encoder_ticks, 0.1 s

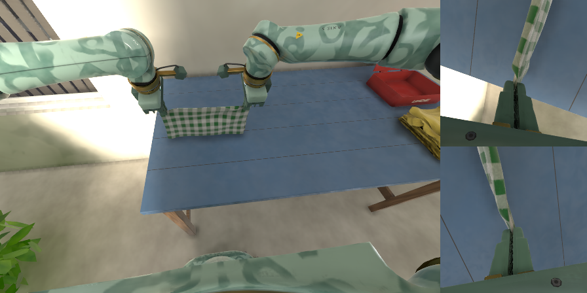R joints 112 32 -107 98 -121 85 -46, 565 -145 159, 28 0 -96, 96 -1 28, 2. L joints 106 30 -99 96 106 -91 4, 571 125 161, 29 -1 -96, -96 1 -29, 3. Torso joints 284. Base. Head -7 54. Camera 161 -9 509, 58 -7 -81, -12 -99 0
3321,2415,827,3164,673,3013,1519,2,3256,2391,919,3141,3260,1011,2097,3,284,0,0,2048,1970,2666

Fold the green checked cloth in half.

3315,2424,827,3187,659,3004,1541,0,3250,2397,915,3159,3242,1018,2111,5,284,0,0,2048,1970,2665
